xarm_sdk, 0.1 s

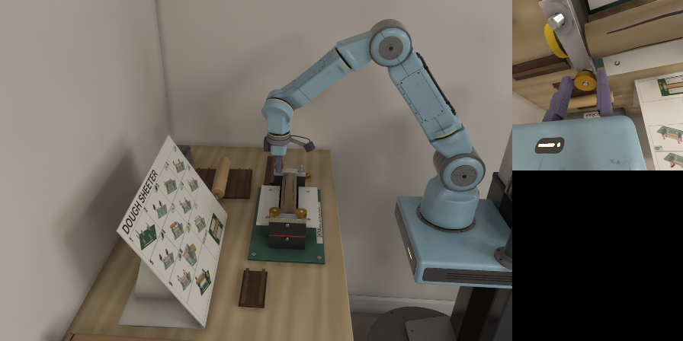R 562 -29 126, 0 -1 -100, 4 100 -1, 38. Base. Camera 521 1126 783, 8 -86 -50, -100 -9 -1
arm.set_servo_cartesian([562.0, -29.1, 125.6, -179.5, -0.2, 177.7])
arm.set_gripper_position(448)
base.move(0.0, 0.0, 0.0)

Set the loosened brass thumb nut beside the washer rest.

arm.set_servo_cartesian([570.7, -31.5, 125.7, -179.5, -0.2, 148.5])
